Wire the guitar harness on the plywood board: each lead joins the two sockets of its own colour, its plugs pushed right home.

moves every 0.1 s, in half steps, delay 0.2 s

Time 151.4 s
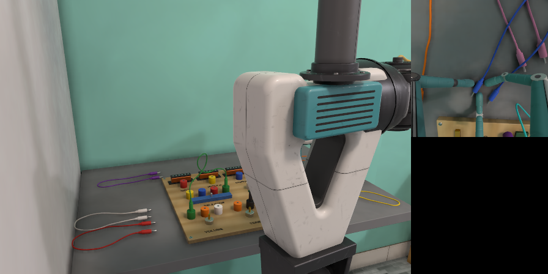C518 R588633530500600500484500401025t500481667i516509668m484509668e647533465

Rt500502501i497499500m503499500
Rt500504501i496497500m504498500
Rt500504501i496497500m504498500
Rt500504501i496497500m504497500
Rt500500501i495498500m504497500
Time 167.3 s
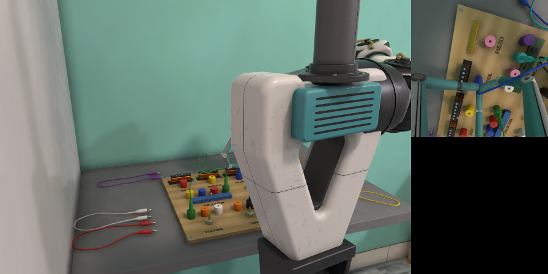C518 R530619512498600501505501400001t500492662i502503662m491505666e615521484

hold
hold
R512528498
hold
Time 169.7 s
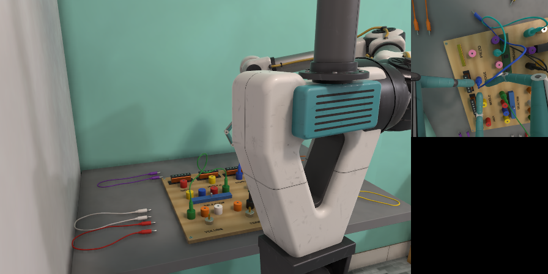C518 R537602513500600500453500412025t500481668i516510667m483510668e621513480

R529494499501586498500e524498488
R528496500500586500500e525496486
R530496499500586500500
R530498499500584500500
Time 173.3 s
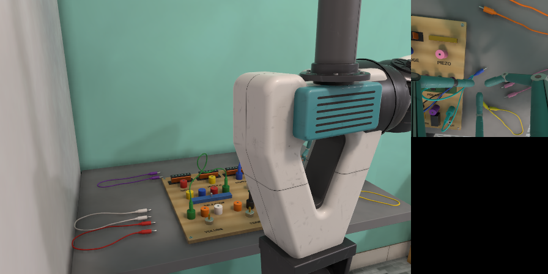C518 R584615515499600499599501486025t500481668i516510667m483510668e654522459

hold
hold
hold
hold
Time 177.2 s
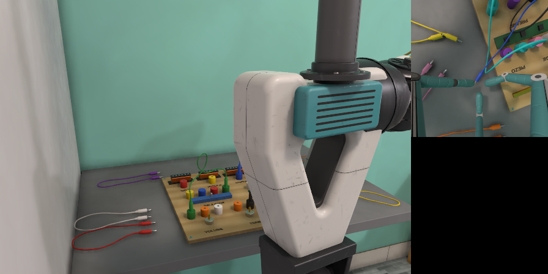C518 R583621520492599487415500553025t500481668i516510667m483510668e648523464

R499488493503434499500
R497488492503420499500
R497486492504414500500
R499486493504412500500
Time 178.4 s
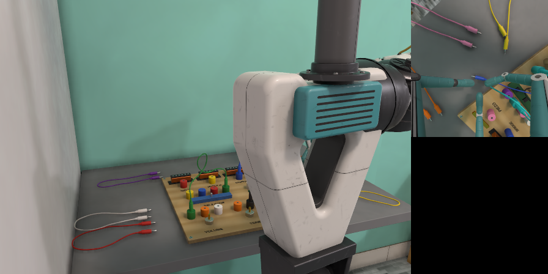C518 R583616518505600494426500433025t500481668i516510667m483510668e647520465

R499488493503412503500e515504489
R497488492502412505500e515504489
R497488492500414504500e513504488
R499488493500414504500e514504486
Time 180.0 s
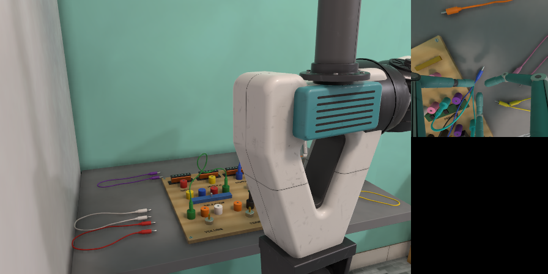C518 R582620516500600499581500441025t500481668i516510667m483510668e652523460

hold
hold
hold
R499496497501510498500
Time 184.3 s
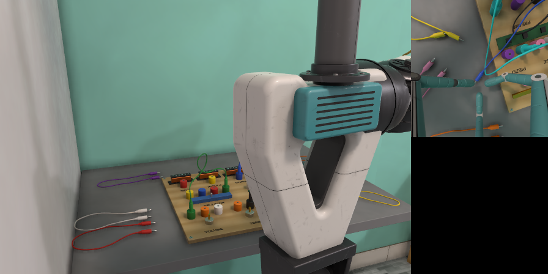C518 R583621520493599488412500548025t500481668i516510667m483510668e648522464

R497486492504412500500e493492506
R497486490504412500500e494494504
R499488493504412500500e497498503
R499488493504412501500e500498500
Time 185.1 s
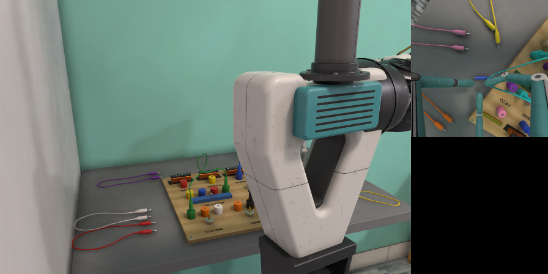C518 R583617518504600491411499454025t500481668i516510667m483510668e647520465

R499488491503412503500
R499488493503412503500e512500492
R497486492503412503500e513500490
R499488493500412504500e513500488
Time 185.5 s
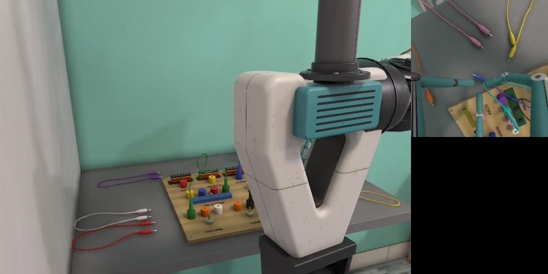C518 R583616518505600496445499416025t500481668i516510667m483510668e648521464

R499490491500412504500e515504489
R499490493500412504500e515504489
R497490492500412504500e512502487
R497490492500412504500e511504489
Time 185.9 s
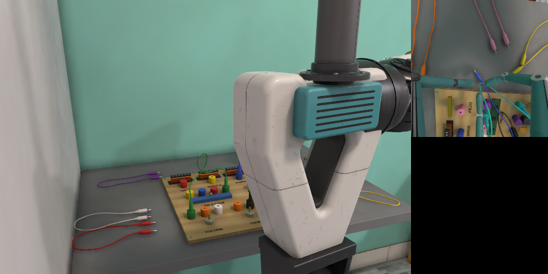C518 R583614517504600499494499400025t500481668i516510667m483510668e650521462

R499494493499414504500e512504492
R499498493499412504500
R499508493499418504500
R499522493499428504500
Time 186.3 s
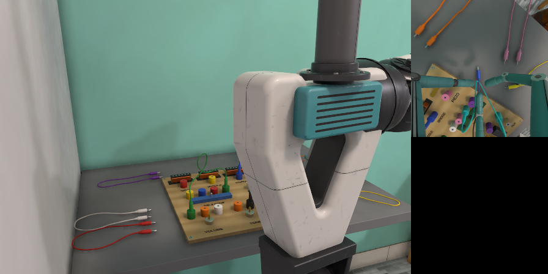C518 R583613517502600501544500410025t500481668i516510667m483510668e652522460

R499532493499446502500
R500538496
R497532497500486500500
R499518497
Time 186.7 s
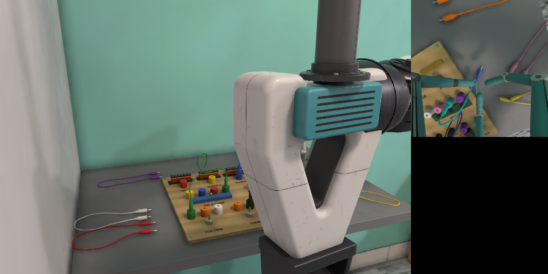C518 R583616516500600500577500437025t500481668i516510667m483510668e653523460

hold
hold
hold
R499498497500512500500
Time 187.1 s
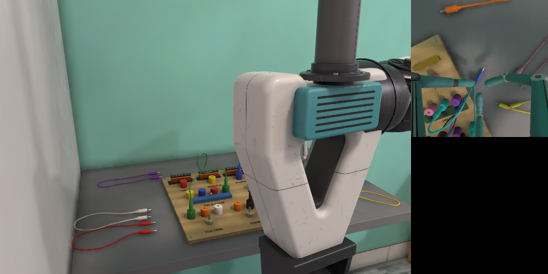C518 R582621516500600500581500442025t500481668i516510667m483510668e652524460

R499500497501524498500e499494502
R499500497501542498500
R498500499501554496500
R498502499503564497500
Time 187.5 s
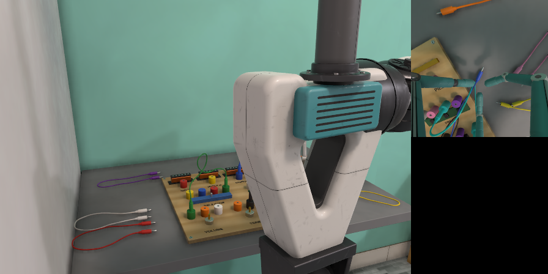C518 R583621516500600500576500435025t500481668i516510667m483510668e652524460

R498502499503566497500
R498504499501568496500
R499502497501568498500
R498502499501568498500e493496508
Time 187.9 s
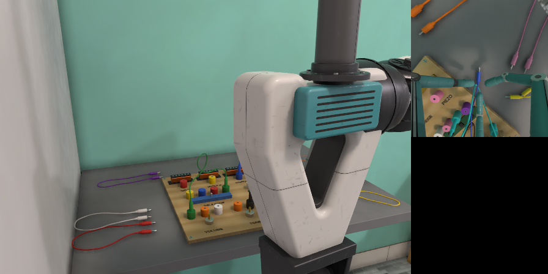C518 R582622516502600501548500412025t500481668i516510667m483510668e651524461

R498502499501568496500
R498502499501568496500
R498502499500568496500
R500502500499568497500
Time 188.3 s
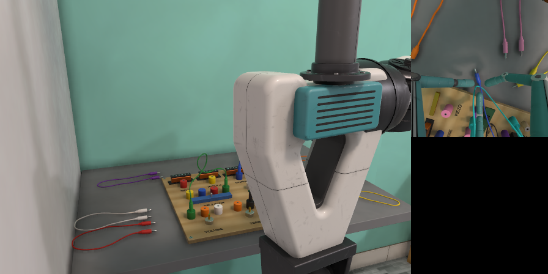C518 R582622516503600500510500401025t500481668i516510667m483510668e650523462

R500502500499568497500
R498502499500568496500
R498502499500568496500e490496509
R498504499500568496500
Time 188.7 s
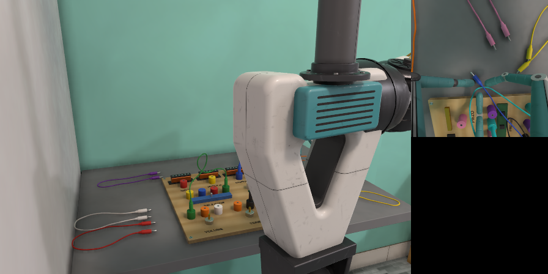C518 R583623516505600498471499404025t500481668i516510667m483510668e649523464

R498504499499566497500
R499504497499566497500
R500502500499568497500
R498502499496568499500
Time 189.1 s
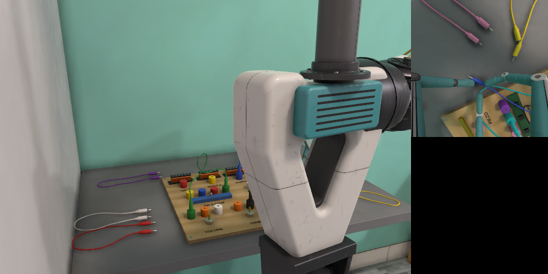C518 R582625516506600495436500423025t500481668i516510667m483510668e647523465

R498502499496568499500e493498506
R498502499496568499500
R498502499498568499500
R498502499498566499500
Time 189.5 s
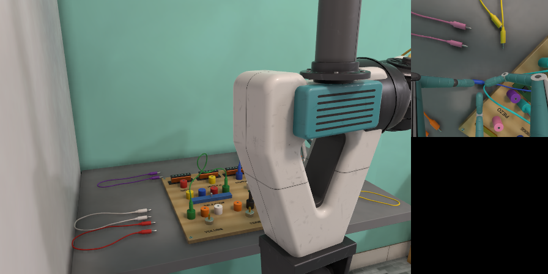C518 R582625517504600491411499454025t500481668i516510667m483510668e646523466

R498504499498566499500
R500504500496568499500
R501504498496568499500e503500499
R499504497496568499500
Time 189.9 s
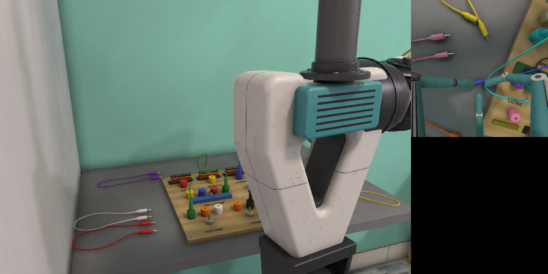C518 R582626517500599489400499492025t500481668i516510667m483510668e646524466

R498504499497566501500
R498506499497566501500
R501512498497560501500
R501522498497542501500
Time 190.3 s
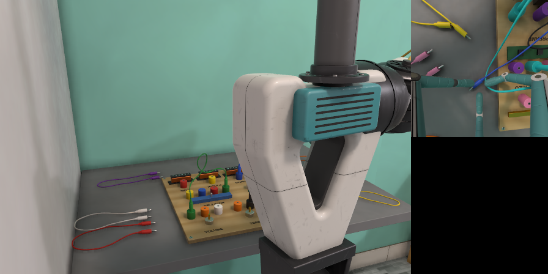C518 R582627517497599487404500527025t500481668i516510667m483510668e647524466

R498532499500522500500
R498530499
R497524497
hold
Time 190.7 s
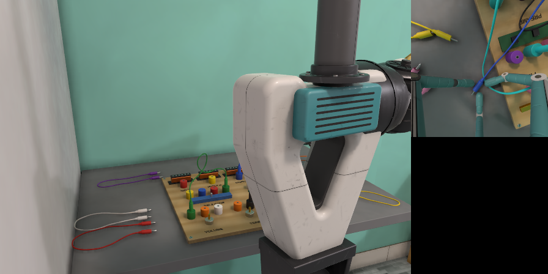C518 R581632517492599488415500552025t500481668i516510667m483510668e648525465

hold
R500506496
hold
Rm500501502
hold
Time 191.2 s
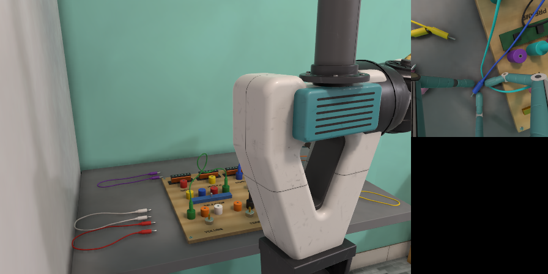C518 R581633517493599488415500553024t500481667i516510667m484509666e647526465

Rt500505500i496497500m503498502
R501504496
R501502496i496498500m503498501
R501502496i499500500m503498501
Rt500499500m503498501
Rm499501501
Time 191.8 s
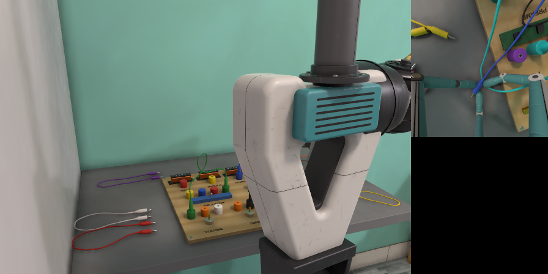C518 R581633518493599488415500553017t500486667i514508667m487507666e647526465

Rt500506497i492496496m505497497
Rt500512493i486492491m511493493
Rt500516490i482489488m516490490
Rt500515491i485490491m514491491
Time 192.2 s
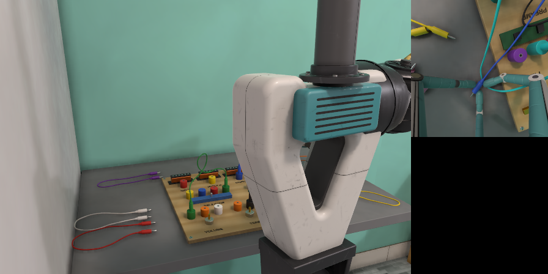C518 R581633518493599488415500553015t500486667i512507667m489507666e647526465

Rt500513493i491491494m510492494
Rt500510496i494493497m506493497
hold
Rm507493496
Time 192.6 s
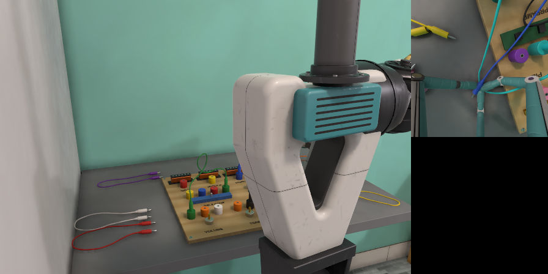C518 R582634517493599488415500553006t500488665i505506663m495506664e647526465

Rt500513494i491491495m509492494
R499498497t500515492i489490492m512490492
R499488497t500516491i488489491e500494500
R499472497m513490491e504488495
R499442497t500512495i492492495m508492495e511482489
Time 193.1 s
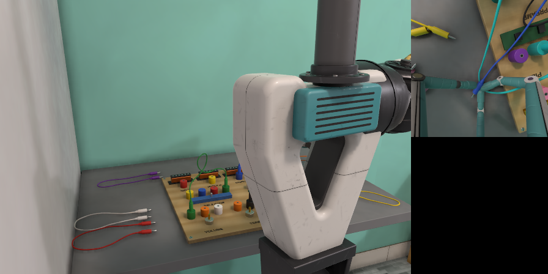C518 R582634518493599488415500552006t500488666i505506664m495506664e647526465

R499410497t500511495i493492495e514482486
R494380493497500501500e517476485
R482362491495500502500t500512494i492492495e509472489
R450370475489502506500e492468503
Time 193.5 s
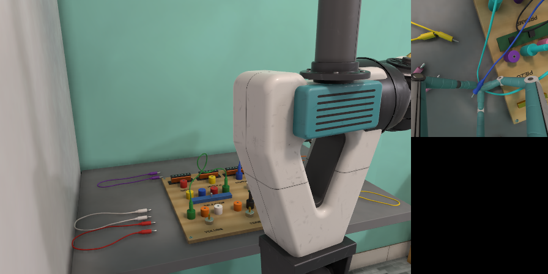C518 R582628518492599488415500553006t500489666i505507665m495506665e648524464

R416396457481502510500t500513493i491491494m509491494e472470521
R387428444475502514500t500512494i492491494m509492494e453470537
R372450438472502517500e447478541
R367466434471502518500e442480541
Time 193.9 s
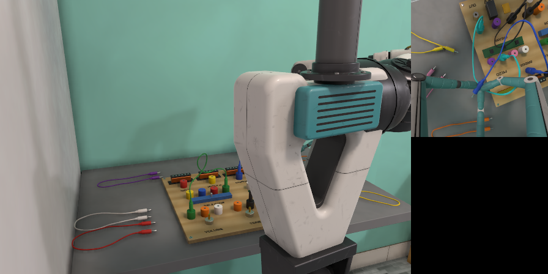C518 R575605514489598483415499553006t500489666i505507665m494506665e648519464

R364476430471502518500
R363484432471502518500t500514492i490490493m510491493
R363488434470502520500t500513493i491491494
R363492432470502520500t500515492i489490492m511490492e431510543
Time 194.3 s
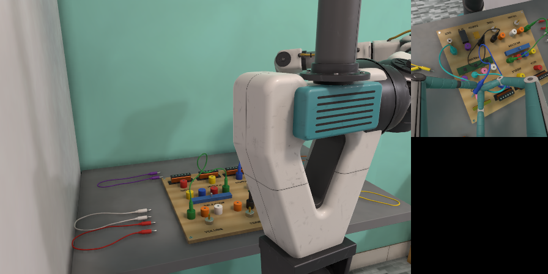C518 R552598503479592468416500554006t500489667i505507665m495506665e639515471

R363494432470502520500t500516491i488489491m513489491e430512541
R363496432470504520500t500517490i487488490m514489490e427516537
R363500432470504520500t500515491i488489491m512490491e423526536
R360502435472504521500t500518489i488489490m515490489e419534534
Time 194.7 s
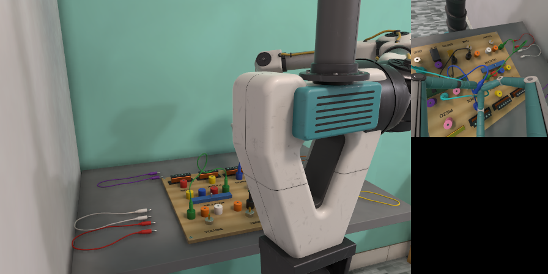C518 R528596491469583453416500555006t500489667i505507665m494507665e626515478

R365514433473502519500t500517490m514489490e418542532
R376534437475502520500e422556527
R392558446478504517500
R429584463484504513500
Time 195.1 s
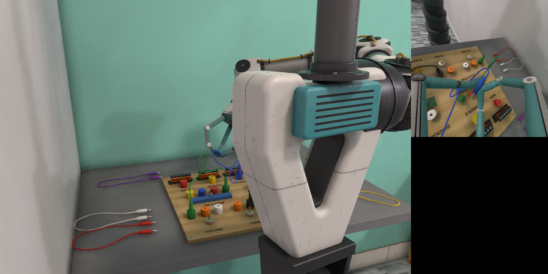C518 R504596479460570440417501556005t500489666i503507665m494506665e612519484

R463600479t500515492i490489492m512490492
R489590491t500512494i493491494m509492494e480554503
R500564496
R499534497
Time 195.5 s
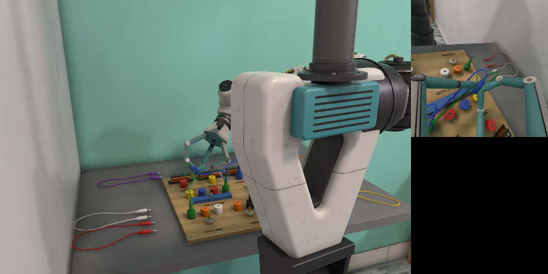C518 R490608472454560434418500557005t500489666i503507665m494506666e602531487

R501514498501500498500
hold
hold
hold
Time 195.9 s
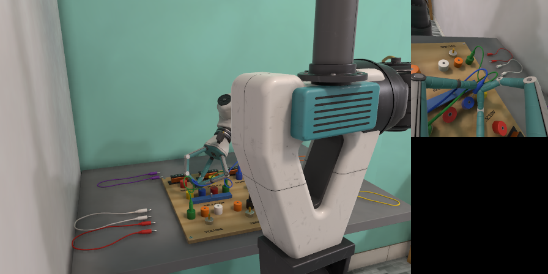C518 R490617472454559434418500557005t500489667i503507665m494506666e600535488

hold
hold
hold
hold
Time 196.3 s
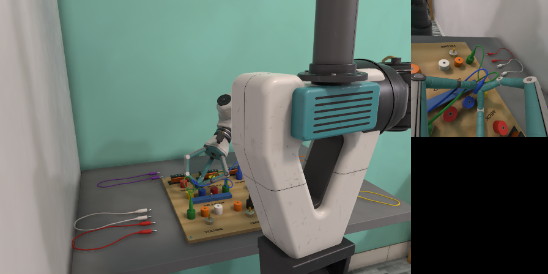C518 R490617472454560434418500557005t500489667i503507665m494506666e600535488

hold
hold
hold
hold
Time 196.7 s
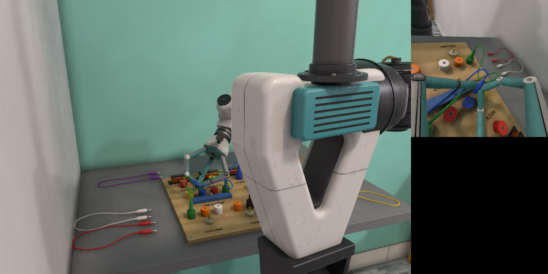C518 R490617472454560434418500557005t500489667i503507665m494506666e600535488

R499502497511500494500
R496506499520500487500
R497508501520500487500
R499510502
R503508503
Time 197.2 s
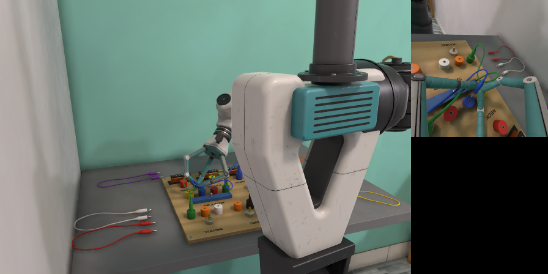C518 R490618473456564437418500557005t500489667i503507665m494506666e599533488

R505506504
R505506504
R505508504
R505504504
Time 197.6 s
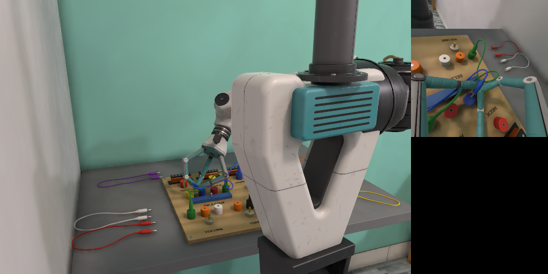C518 R490620474458569440418500557005t500489667i503507665m494506666e598531488

R505500504503500499500t500514493i492490493m510491493
R506498507503500497500t500515492i490489492m512490492
R506496507503500497500t500517490i488488490m513489490
R507496509505500498500i487488490m514489490
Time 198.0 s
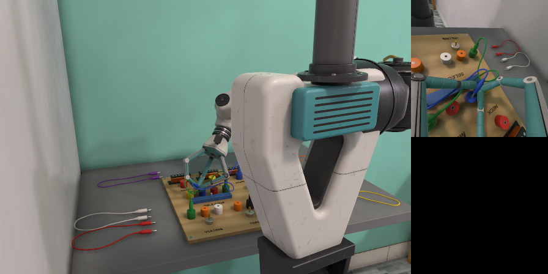C518 R491620474459569441418500557005t500489667i504507665m495506666e599531488

R509496510506500496500t500517490m514489489
R511496511506500496500
R511496511506500496500
R510498513506500496500
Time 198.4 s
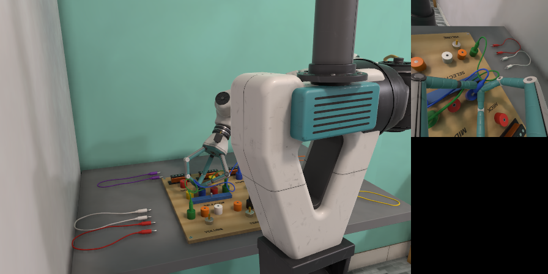C518 R492620475460571443418500557005t500489667i504507666m495507666e599530488

R510500513506500496500
R509500510506500496500
R508500507506500496500e496488500
R507502505
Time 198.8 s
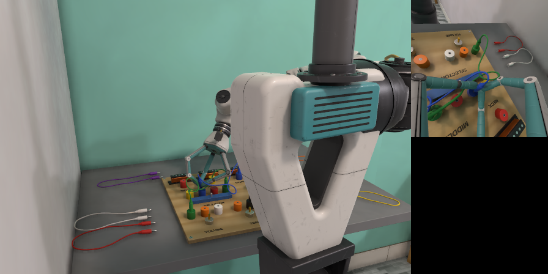C518 R493620477462574445418500557005t500490666i504508666m496507666e599528488

Rt500516491
R504504501
R504508501i486487489m513487489
R503510499
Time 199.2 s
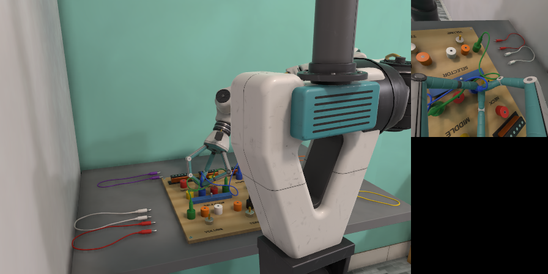C518 R494620478463576447418500557005t500490666i504508666m496507666e599526488

hold
R501510496
hold
hold
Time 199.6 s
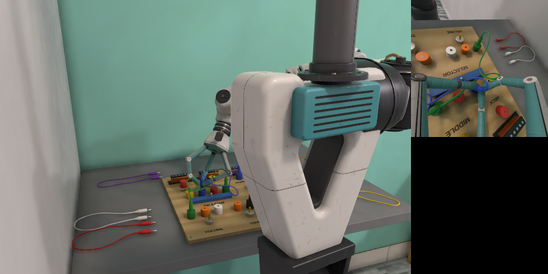C518 R494620478463576447418499557005t500491666i504507666m496507666e599526488

hold
R500508496
R499508493
R498508495
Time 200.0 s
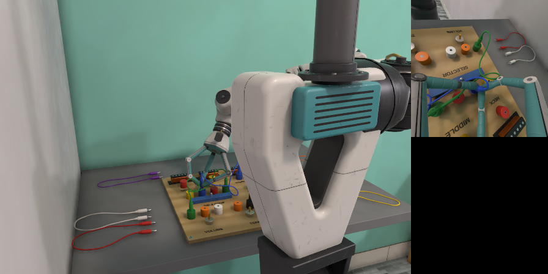C518 R494621478463576447418499557005t500491665i504507666m496507666e599526488

R498506499
R501506503
R504506506
R508506507
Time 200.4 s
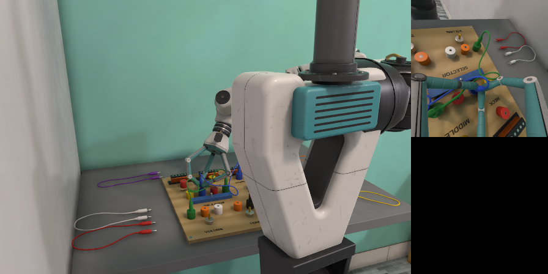C518 R493621478463576447418500557005t500491665i504507666m496507666e598526488

R510506508
R509506504
R507506499
R504508495
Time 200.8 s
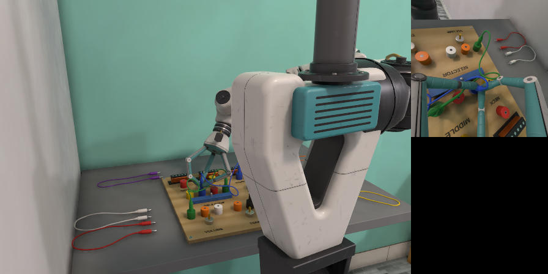C518 R494621478463576447418500557005t500490666i505507666m496507666e599527488

R500508494
hold
R501506498
hold
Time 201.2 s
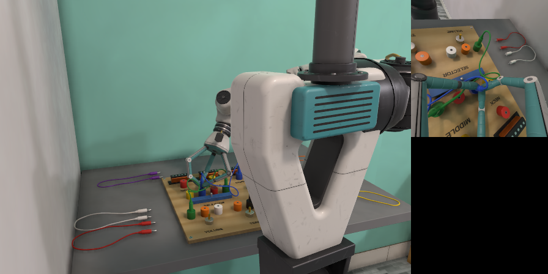C518 R494621478463576447418499557005t500491665i505507666m497508666e599527488

hold
hold
R501508498
R500508496
R499508493
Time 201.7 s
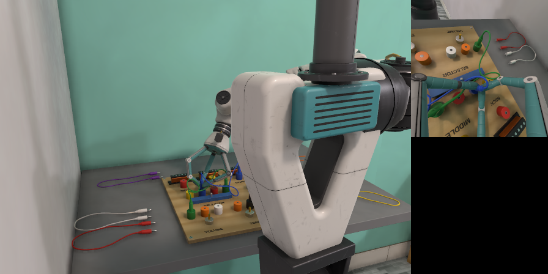C518 R494621478463576447418500557005t500490665i505507666m496507666e599527488

R499510493
hold
R500508494
R500508494
